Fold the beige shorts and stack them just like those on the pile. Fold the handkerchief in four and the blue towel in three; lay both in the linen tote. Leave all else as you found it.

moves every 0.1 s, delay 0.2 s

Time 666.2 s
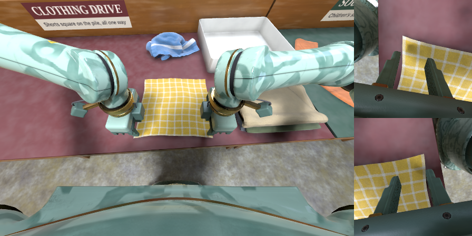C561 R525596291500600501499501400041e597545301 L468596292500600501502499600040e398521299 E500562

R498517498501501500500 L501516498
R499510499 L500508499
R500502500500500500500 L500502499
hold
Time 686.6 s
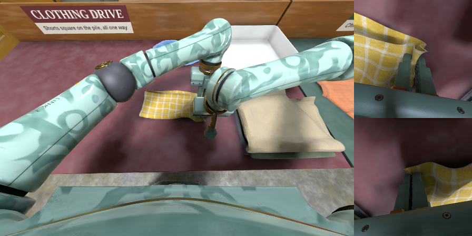C561 R524604307498597523400497502002e596535302 L525603327496598478600503498009e462556306 E500562

hold
L499502500
R500501500
hold
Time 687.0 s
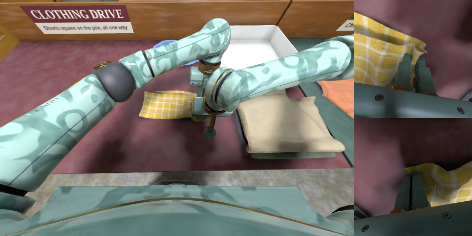C561 R524604307498597523400497502002e596535302 L524603327496598478600503498009e462556306 E500562

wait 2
R499494500499500501500 L497497500499499500500
R498488500 L495491501
R497483500499501500500 L493487501
R496481499500501498500 L493485500500500499500
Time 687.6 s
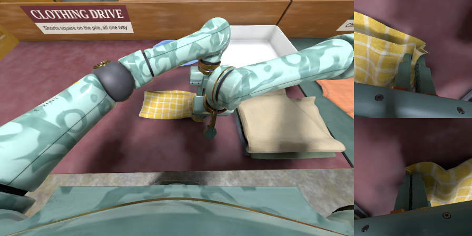C561 R524602307497597522400496502002e596533301 L523602327497597477600503499009e461555306 E500562

R495480500500500498500 L491485500500500498500
R494480500500500498500 L490485500500500498500
R492480500500500498500 L489485500499500498500
R489479499500500497500 L487484500499500498500
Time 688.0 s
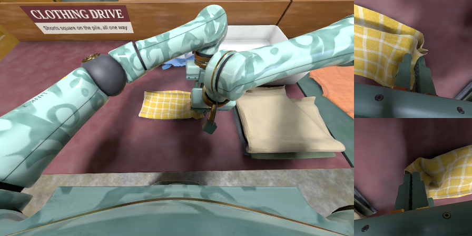C561 R522594308499598522400498503002e593526302 L520596328499597478600501499008e456552308 E500562

R485478500500500497500 L485483500500500497500
R482478500500500497500 L483483500500500497500
R479480501499500496500 L482485500500500497500
R477481501500500496500 L481486501500500496500
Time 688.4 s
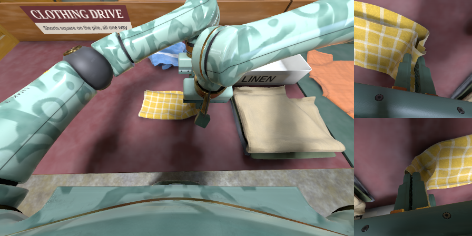C561 R515584308504597522400503503002e585517304 L513588328503597477600496499008e447549310 E500562

R475484501500500496500 L479488501500500495500
R474486501500500495500e465487502 L478489500499500495500
R473489501500500494500e461489501 L477492500499500495500
R472493501500500494500e461491501 L477495501500500494500
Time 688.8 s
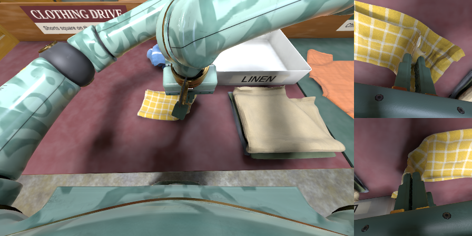C561 R506578309510597522401510503002e570509305 L505584328510597477599490499008e436548311 E500562

R472501500500499494500 L477500501500500494500
R473508501500499494500 L478506501500500494500
R474515501500500494500 L480511501500500494500
R475520500500500494500 L481514500500500494500
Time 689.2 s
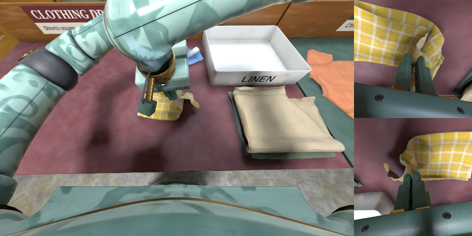C561 R493579310520596521402520502002e553507305 L494584329520595477598480499008e424553309 E500562

R477521501500500494500 L482515500500500494500
R479520501501500495500 L483515500500500495500
R481518501501500496500 L485514500500500496500
R482517500500500497500 L487512500500500496500e489518489
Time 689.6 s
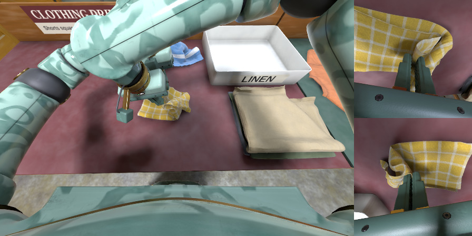C561 R484587310528594521404528502002e537512303 L488590330527594477596472499008e416561304 E500562

R484516500500500497500 L488512500500500496500
R485516500500499497500e479518496 L489512500500500497500
R487514501500499497500 L490511500500500497500
R488514500500500497500 L491510500500500497500
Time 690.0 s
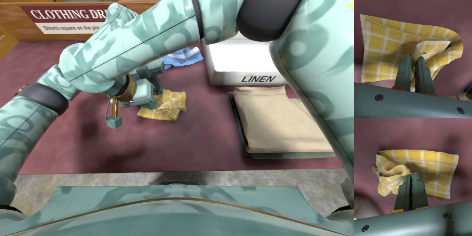C561 R477594311533592521406533502002e527519301 L482595330532592477594467499008e411568300 E500562

R490513500e489528500 L492510500500500498500
R491511500501500499500e497541504 L493509500500500498500
R496507501e500532504 L496506500
hold
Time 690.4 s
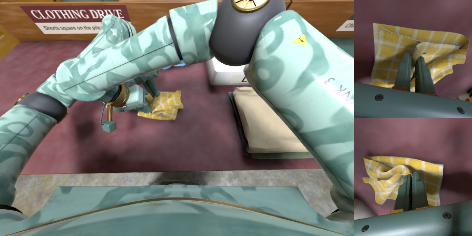C561 R472600311536591521407536502002e523531301 L478600330536590477593463499008e408573296 E500562

R500500499
R500499499500500499500
hold
hold
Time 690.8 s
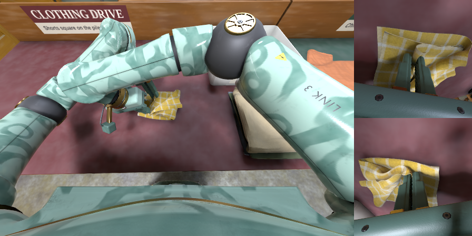C561 R472600311537591521407537502002e522534301 L478600330536590477593463499008e408573296 E500562

L498500500500500505500
L496500500501501510514
L493500500501501512500
L491500500500500513500
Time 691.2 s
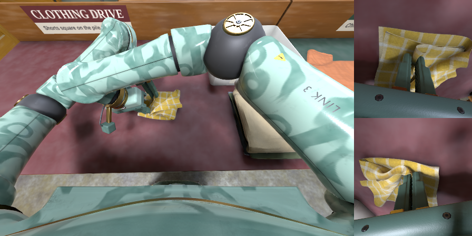C561 R472600311537591521407537502002e522533301 L477601330529593477595469498022e408570297 E500562

L489501500500500514500
L487501500500500514500
L484501500500500514500
L482500501500500512503
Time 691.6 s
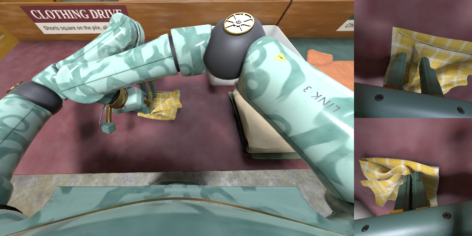C561 R472600311537591521407537502002e522533301 L472601331508597477600491498022e409563301 E500562

L480500501500500510500
L479499501500500508500
L479499501500500506500
L480497500500500505500
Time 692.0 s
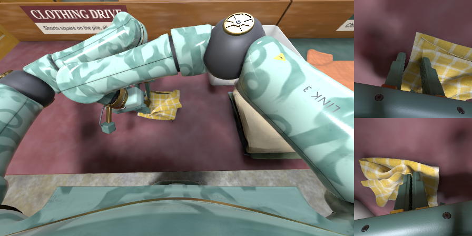C561 R472600311537591521407537502002e522533301 L464602331496597477600504498025e408558302 E500562

L485488500e490482500
L492477500
L507467499
L523464498500500499495
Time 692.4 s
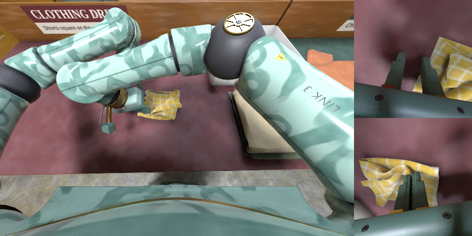C561 R472600311537591521407537502002e522533301 L458597332492597478600508498025e404551302 E500562

R501500500 L537468498500500498500
L545477497500500497496
L549486496500500497500
L548491496
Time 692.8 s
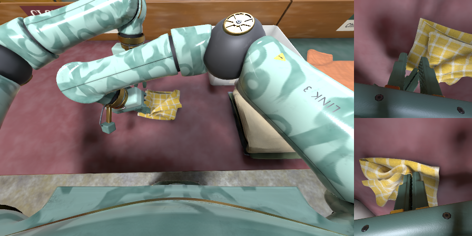C561 R472600311537591521407537502002e522533301 L474583331494597478600505498016e413541307 E500562

R500499499 L532495497500500498500e523489506
Le506481501
Le498474499
L499500500500500500500e499471498
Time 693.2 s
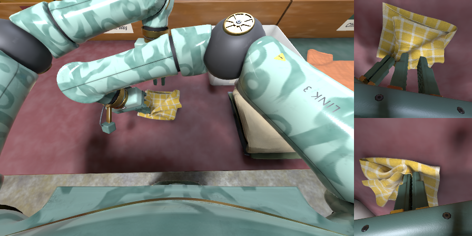C561 R472600311537591521407537502002e522534301 L485582330496597477600504498016e422536310 E500562

Le501470497
L506500499500500499496e507474498
L525502498500500498500e522487502
L543505497500500498500
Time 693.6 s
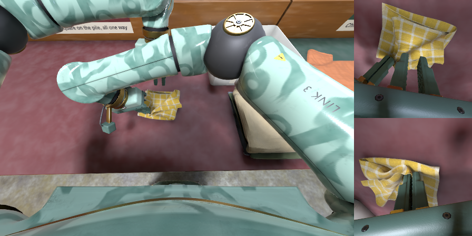C561 R472600311537591521407537502002e522533301 L486582330496597477600503498012e423524309 E500562

L550508497500500498500
L543508497
L524505497501500498500
hold
